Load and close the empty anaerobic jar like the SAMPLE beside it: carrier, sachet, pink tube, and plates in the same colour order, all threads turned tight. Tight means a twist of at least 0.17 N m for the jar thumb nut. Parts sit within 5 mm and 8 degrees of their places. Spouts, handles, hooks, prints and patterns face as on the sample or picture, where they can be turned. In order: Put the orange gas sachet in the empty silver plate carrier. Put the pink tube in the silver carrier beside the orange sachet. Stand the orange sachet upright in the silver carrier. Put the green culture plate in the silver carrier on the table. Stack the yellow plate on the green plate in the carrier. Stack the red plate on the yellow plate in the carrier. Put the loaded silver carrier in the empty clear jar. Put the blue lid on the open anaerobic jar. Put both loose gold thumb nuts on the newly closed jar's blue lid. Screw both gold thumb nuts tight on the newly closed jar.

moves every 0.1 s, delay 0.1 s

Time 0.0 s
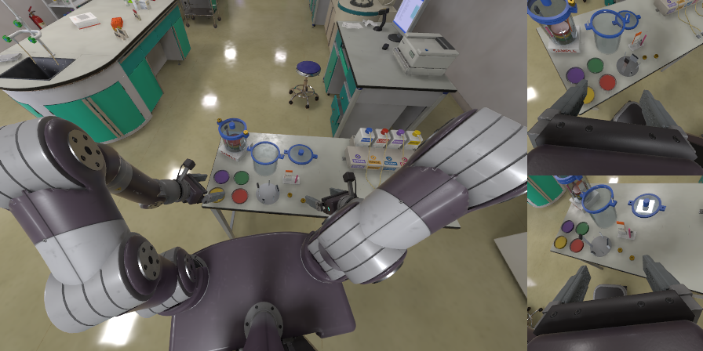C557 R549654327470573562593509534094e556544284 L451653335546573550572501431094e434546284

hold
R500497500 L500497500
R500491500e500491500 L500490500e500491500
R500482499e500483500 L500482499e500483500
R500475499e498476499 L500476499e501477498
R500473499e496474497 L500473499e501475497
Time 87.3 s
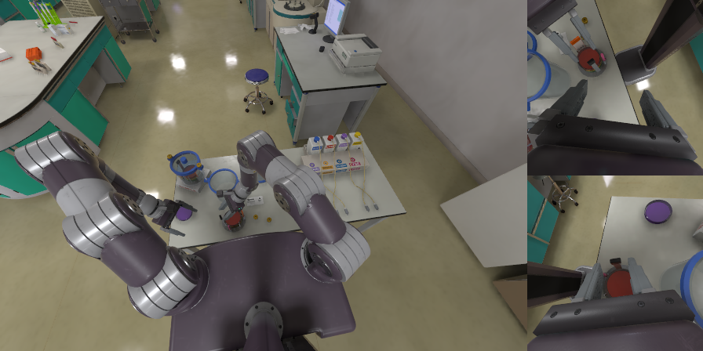C558 R448711329443577471455501589046e493599333 L418691312556583501483512402094e396575304

L486495494498473494500
L485496494498473494500
L485496494498472494500
L484496495499473494500
L483497495500473493500
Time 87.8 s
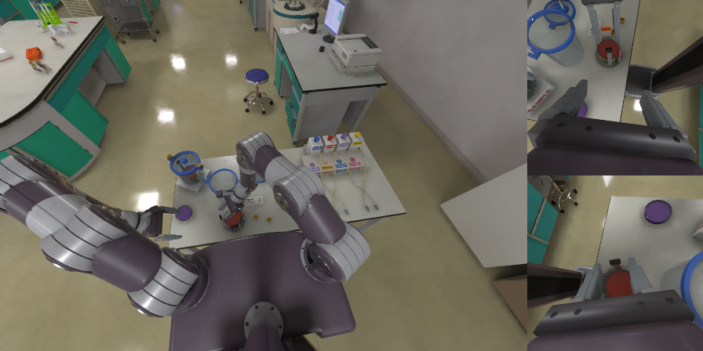C557 R449711329443577471455500589046e493599333 L411689310559577524529508405094e386576290

L482498494500473493500
L482498494500473493500
L481498494501473493500
L483498495502476494500
L485498495502480495500
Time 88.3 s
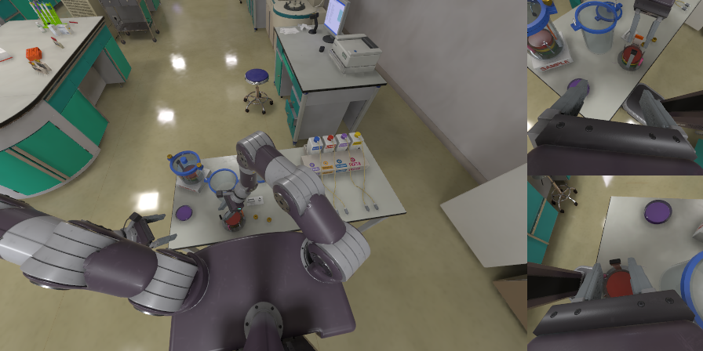C557 R449711330443577471455500589046e493599333 L399689308549569554573502432094e378579275

L489499496501485496500
L493499497501490498500
L497499499501495499500
hold
hold
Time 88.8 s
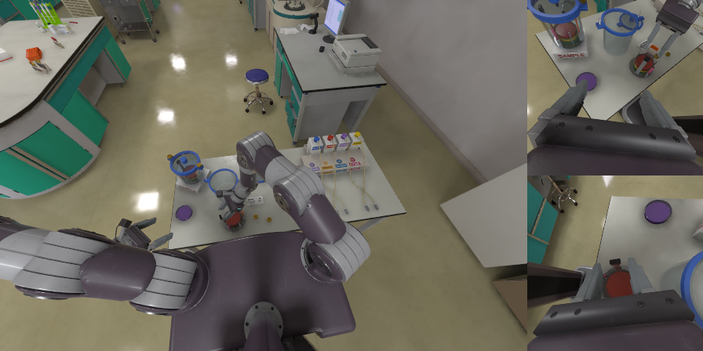C557 R449711330443577471455500589046e493599333 L396689307544566561581500441094e376581270

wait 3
R502499499 L502499499
hold
hold
L502499499
hold
R501500499
R500503499
R498507498
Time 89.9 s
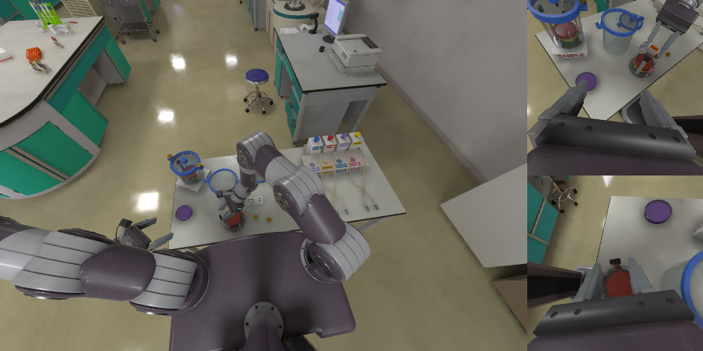C557 R449711330443577471455500589046e493600333 L397689307544566561581500441094e376581270

R497512497500501501500
R496515496
R496513496
R497509497
R499505498
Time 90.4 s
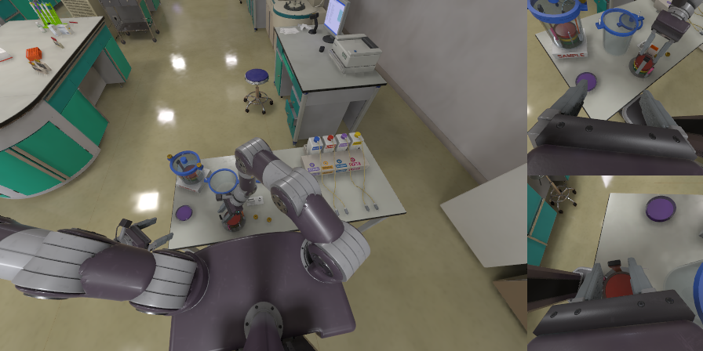C557 R446718328442576471455500589046e491607332 L397689307544566561581500441094e377581270

R500502499
hold
hold
R501499500500500500463
hold
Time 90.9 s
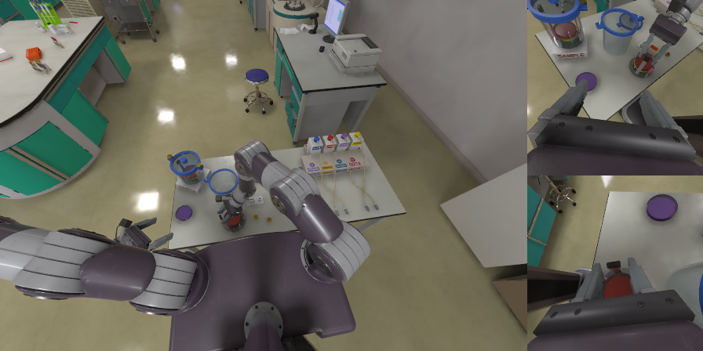C557 R446719328442576471455500589044e490607332 L397689307544566561581500441094e376581270

hold
hold
hold
hold
R502493498
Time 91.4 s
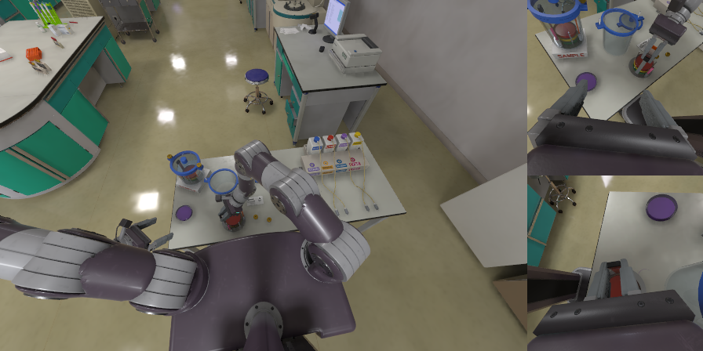C557 R446719328442576471455500589021e490607332 L397689307544566561581500441094e377581270

R502485498
R501472500501501500500
R501462500
R501455499500502500500
R501453499500503500500
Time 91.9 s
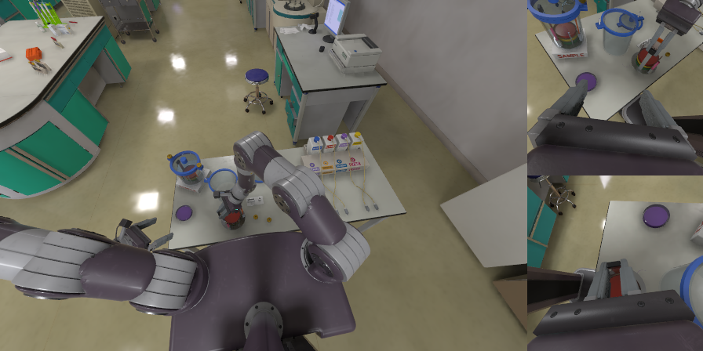C557 R446704328442577473457500591021e492593330 L397689307544566561581500441094e377581270

R500452501500503500500
R499453504500504500500
R497454511500505501500
R495457518500507501500
R493464528500509500500
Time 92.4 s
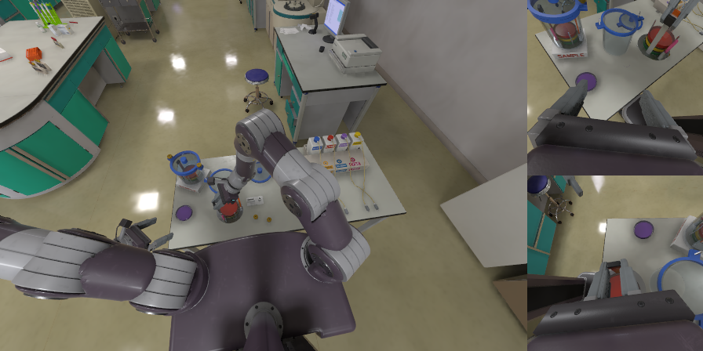C557 R445681333439576478466500594021e497573325 L397689307544566561581500441094e376581270

R490472536501510500500
R488482542501511500500
R488489544501512500500
R488495546501512501500
R488498546501512501500
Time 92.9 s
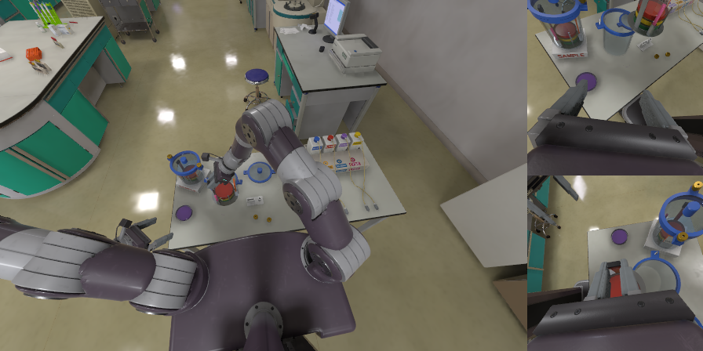C557 R438673354436576490485500599021e500572327 L397689307544566561581500441094e377581270

R488501546501512500500
R489504544501512500500
R491509538501511500500
R493513529501509500500
R497513517501506500500
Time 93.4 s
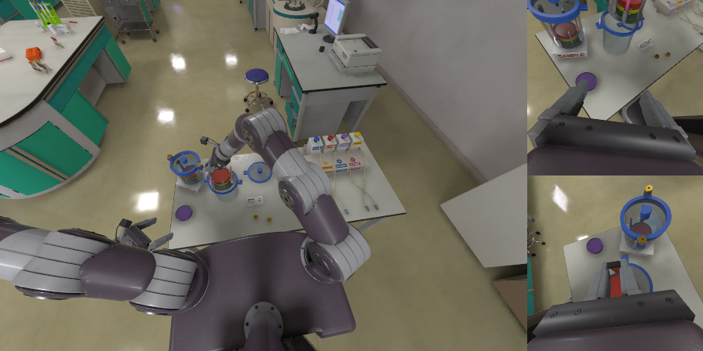C558 R432677375435576502503500600021e498583333 L397689307544566561581500441094e377581269

R500509507
R501505500500501499500
hold
hold
hold
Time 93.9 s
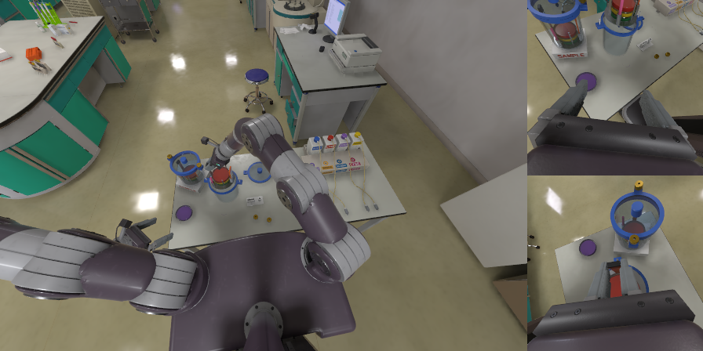C557 R432680377436576504506500600021e497586334 L397689307544566561581500441094e377581270

hold
R502501499
R502504499500500499500
R502506498
R501505498500500498500
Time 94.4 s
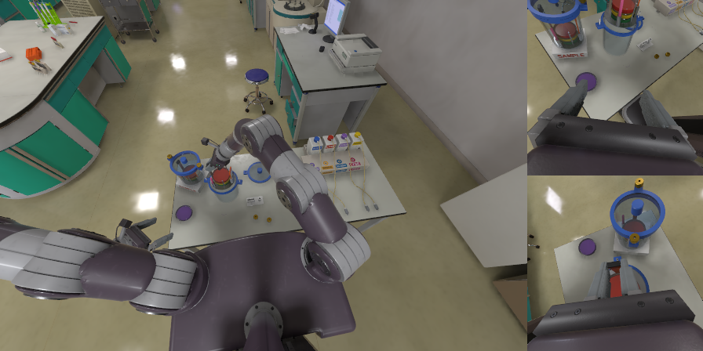C557 R432683377436577504506500600021e497588335 L397689307544566561581500441094e377581269

R501506499
R501506499
R502511499
R502515499
R502520498
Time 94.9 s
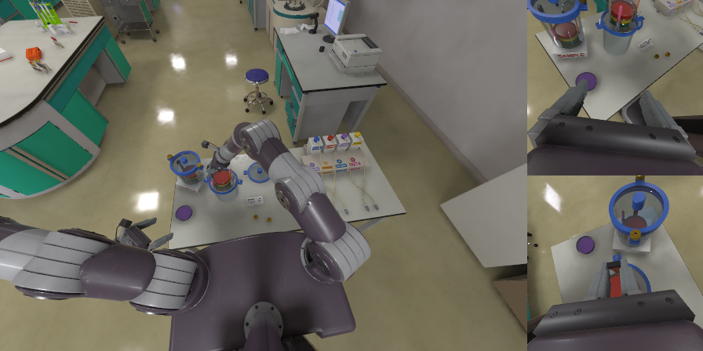C557 R431689377437578504506500600021e496593336 L397689307544566561581500441094e377581270

R502522498
R503524498
R503524498
R502524499
R502524499
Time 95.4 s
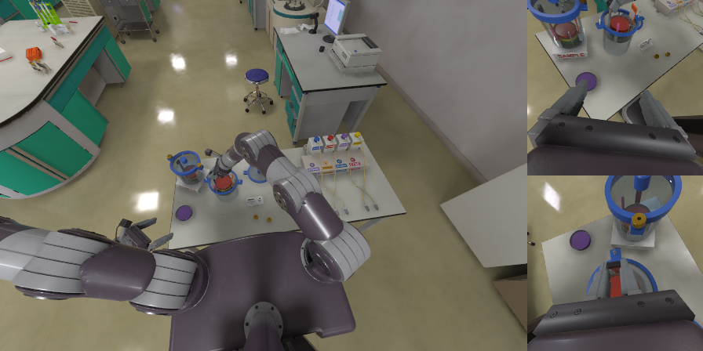C557 R431702377437578504506500600021e494604337 L397689307544566561581500441094e377581269

R502524498
R502524498
R502523499
R502521499
R502515499
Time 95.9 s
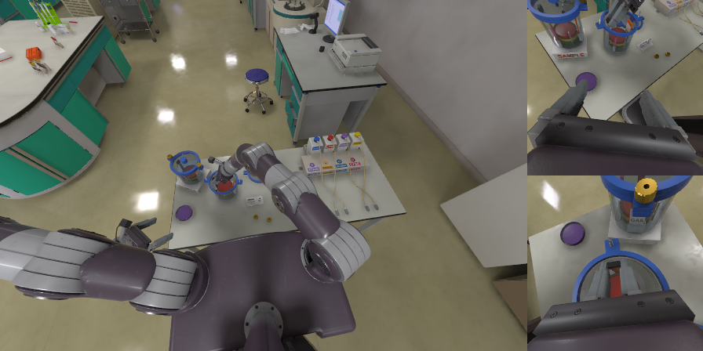C557 R431715377437578504506500600021e494617337 L397689307544566561581500441094e377581269

R502509498
R502503498
hold
hold
hold
